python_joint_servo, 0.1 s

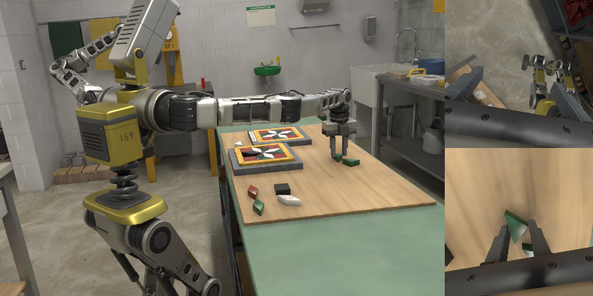R joints 84 40 -83 36 -95 87 -51, 575 -441 900, 0 0 -100, 73 -69 0, 31. L joints 168 72 -128 114 -54 116 -137, 282 338 1179, 0 0 -100, 0 -100 0, 110. Torso joints 394. Base. Camera -665 -974 1368, 71 63 -31, 64 -76 -8
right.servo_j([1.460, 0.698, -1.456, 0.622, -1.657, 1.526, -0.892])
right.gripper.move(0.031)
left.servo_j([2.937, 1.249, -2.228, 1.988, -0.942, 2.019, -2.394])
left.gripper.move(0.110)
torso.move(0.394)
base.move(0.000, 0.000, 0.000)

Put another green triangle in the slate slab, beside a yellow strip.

right.servo_j([1.460, 0.699, -1.456, 0.624, -1.657, 1.526, -0.894])
right.gripper.move(0.013)
